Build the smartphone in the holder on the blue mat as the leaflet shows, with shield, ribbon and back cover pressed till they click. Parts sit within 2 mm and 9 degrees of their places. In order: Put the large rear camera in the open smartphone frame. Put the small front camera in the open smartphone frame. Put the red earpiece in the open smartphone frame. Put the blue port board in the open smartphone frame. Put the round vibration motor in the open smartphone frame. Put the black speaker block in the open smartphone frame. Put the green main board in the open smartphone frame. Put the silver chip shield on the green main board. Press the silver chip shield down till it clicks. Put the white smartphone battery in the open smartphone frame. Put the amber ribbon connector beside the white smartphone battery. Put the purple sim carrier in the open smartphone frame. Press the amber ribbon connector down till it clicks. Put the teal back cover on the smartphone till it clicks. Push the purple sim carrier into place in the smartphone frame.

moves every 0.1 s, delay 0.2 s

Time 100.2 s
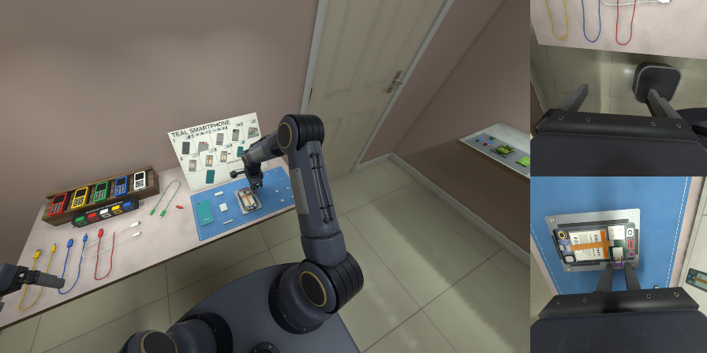C551 R487680378498600499458500591021e522565337 L358629263500600500592500540110e414536222 E476550

R504499491
R500500492
R496499495
R495499496
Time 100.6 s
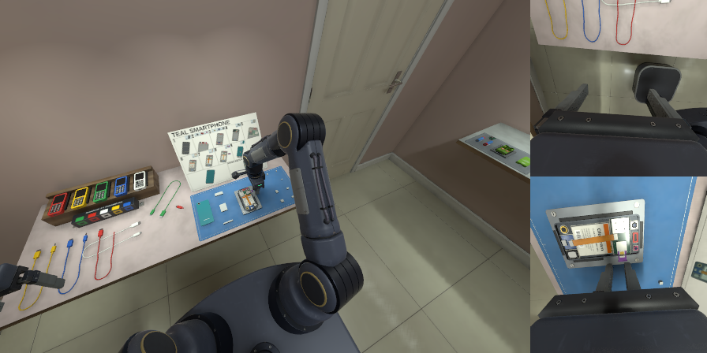C551 R490680377500600500460500592021e523563336 L358629263500600500592500540110e414536222 E476550

R496499497
R497500498
R498500498
hold
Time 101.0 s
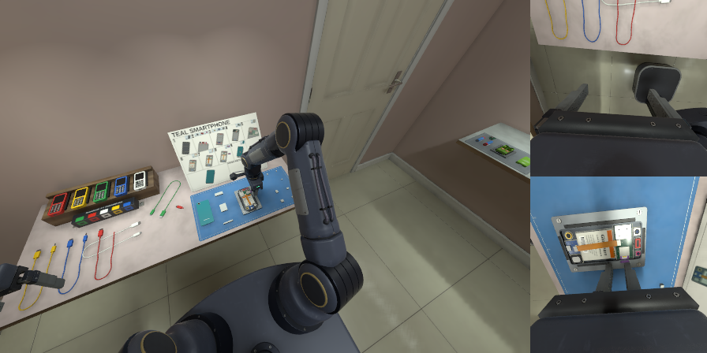C551 R488680375500600500460500592021e521563335 L358629264500600500592500540110e414536222 E476550

R500499499
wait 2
R502499500
R502499501
R501499505
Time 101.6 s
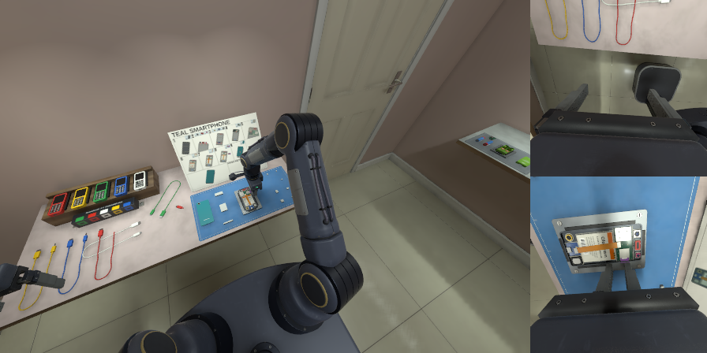C551 R487680375500600500460500592021e521563335 L358629263500600500592500540110e414536222 E476550

R498500508
R497500507
R498500503
R499499500
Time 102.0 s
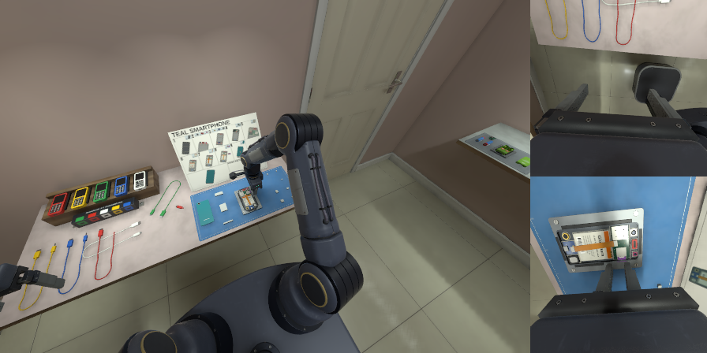C551 R487680377500600500460500592021e521564336 L358629264500600500592500540110e414536222 E476550

R498499498
hold
R500500499
R500500499500500500492
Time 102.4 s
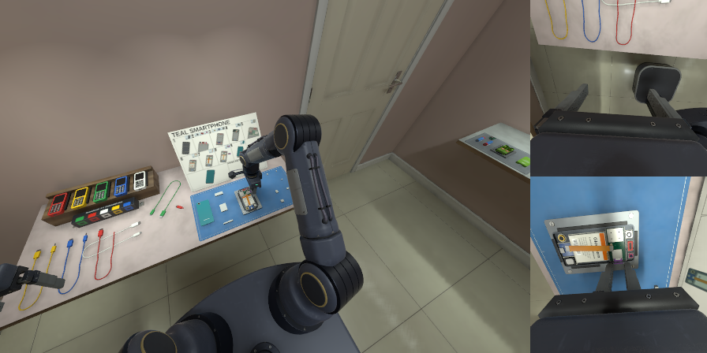C551 R486680378500600500460500592021e520564336 L358629263500600500592500540110e414536222 E476550

hold
hold
hold
hold
hold
